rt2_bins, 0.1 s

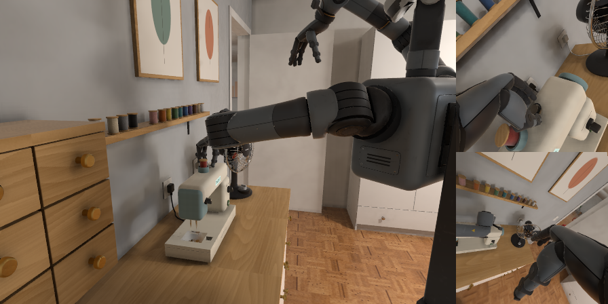R 438 -5 681, 0 0 -100, 100 0 0, 96, tips 17 -13 122, 29 106 124, 6 107 125, -18 107 121. L 719 243 281, 3 2 -100, -94 -35 -4, 31, tips 17 -23 123, 26 -70 125, 6 -72 124, -13 -42 61. Camera -319 765 585, 84 -50 -22, -51 -86 -1

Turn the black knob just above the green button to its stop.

0 128 128 128 128 128 128 0 128 128 128 128 128 128 128 128 128 128 128 128 127 129 129 128 128 128 173 128 128 128 128 128 128 128 128 128 128 128 128
